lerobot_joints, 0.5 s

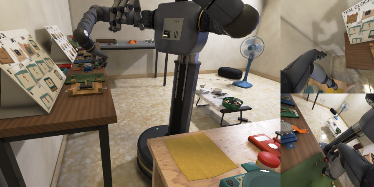R joints 100 46 -119 93 -59 95 42, 427 -276 903, 0 0 -100, -100 2 0, 7, tips 18 31 107, 18 61 108, 6 45 62, -10 42 56, -22 41 51. L joints 86 33 -54 98 58 -103 50, 591 156 1153, 0 0 -100, -100 0 0, 96, tips 15 12 123, 21 -106 124, 4 -106 125, -13 -107 122, -28 -104 102. Torso joints 679. Base. Camera 946 544 1166, -67 -63 -40, -69 72 2
{"right_j1.pos": 99.8, "right_j2.pos": 46.0, "right_j3.pos": -118.5, "right_j4.pos": 93.3, "right_j5.pos": -58.7, "right_j6.pos": 95.4, "right_j7.pos": 41.8, "right_grip.pos": 8, "right_thumb_x.pos": 17.5, "right_thumb_y.pos": 30.6, "right_thumb_z.pos": 107.0, "right_index_x.pos": 17.9, "right_index_y.pos": 61.2, "right_index_z.pos": 108.3, "right_middle_x.pos": 6.3, "right_middle_y.pos": 44.6, "right_middle_z.pos": 62.5, "right_ring_x.pos": -10.3, "right_ring_y.pos": 41.8, "right_ring_z.pos": 56.5, "right_little_x.pos": -21.8, "right_little_y.pos": 41.3, "right_little_z.pos": 51.2, "left_j1.pos": 86.4, "left_j2.pos": 33.1, "left_j3.pos": -53.9, "left_j4.pos": 97.5, "left_j5.pos": 57.7, "left_j6.pos": -103.3, "left_j7.pos": 49.7, "left_grip.pos": 100, "left_thumb_x.pos": 15.0, "left_thumb_y.pos": 12.0, "left_thumb_z.pos": 123.1, "left_index_x.pos": 21.1, "left_index_y.pos": -105.6, "left_index_z.pos": 124.2, "left_middle_x.pos": 4.0, "left_middle_y.pos": -106.2, "left_middle_z.pos": 125.3, "left_ring_x.pos": -12.6, "left_ring_y.pos": -106.9, "left_ring_z.pos": 121.5, "left_little_x.pos": -28.2, "left_little_y.pos": -104.4, "left_little_z.pos": 102.2, "t1.pos": 679.0, "forward.pos": 0.0, "left.pos": 0.0, "turn_left.pos": 0.0}

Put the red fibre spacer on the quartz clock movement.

{"right_j1.pos": 102.3, "right_j2.pos": 43.3, "right_j3.pos": -119.7, "right_j4.pos": 93.4, "right_j5.pos": -59.3, "right_j6.pos": 98.3, "right_j7.pos": 36.1, "right_grip.pos": 0, "right_thumb_x.pos": 17.5, "right_thumb_y.pos": 35.9, "right_thumb_z.pos": 103.9, "right_index_x.pos": 18.9, "right_index_y.pos": 54.8, "right_index_z.pos": 105.2, "right_middle_x.pos": 6.3, "right_middle_y.pos": 44.6, "right_middle_z.pos": 62.3, "right_ring_x.pos": -10.2, "right_ring_y.pos": 43.7, "right_ring_z.pos": 55.6, "right_little_x.pos": -21.2, "right_little_y.pos": 40.6, "right_little_z.pos": 51.7, "left_j1.pos": 86.6, "left_j2.pos": 33.1, "left_j3.pos": -53.8, "left_j4.pos": 97.3, "left_j5.pos": 57.9, "left_j6.pos": -103.4, "left_j7.pos": 49.6, "left_grip.pos": 100, "left_thumb_x.pos": 15.0, "left_thumb_y.pos": 12.0, "left_thumb_z.pos": 123.1, "left_index_x.pos": 21.1, "left_index_y.pos": -105.6, "left_index_z.pos": 124.2, "left_middle_x.pos": 4.0, "left_middle_y.pos": -106.2, "left_middle_z.pos": 125.3, "left_ring_x.pos": -12.6, "left_ring_y.pos": -106.9, "left_ring_z.pos": 121.5, "left_little_x.pos": -28.2, "left_little_y.pos": -104.3, "left_little_z.pos": 102.2, "t1.pos": 676.9, "forward.pos": 0.0, "left.pos": 0.0, "turn_left.pos": 0.0}
